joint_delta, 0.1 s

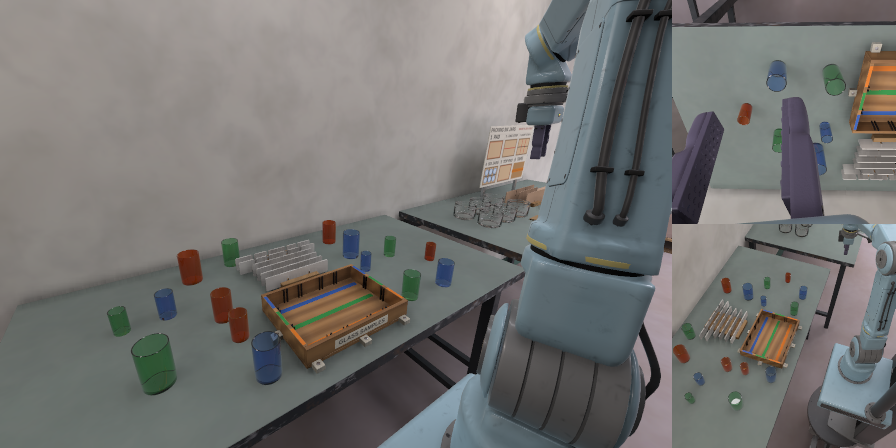R joints 69 8 11 95 -33 93 -96, 262 -364 402, -6 -3 -100, -20 98 -1, 38. Torso joints 520. Base. Camera -4 315 476, 76 -54 -35, -58 -82 1

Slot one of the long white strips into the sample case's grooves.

R448507528532493458550475 B500500500
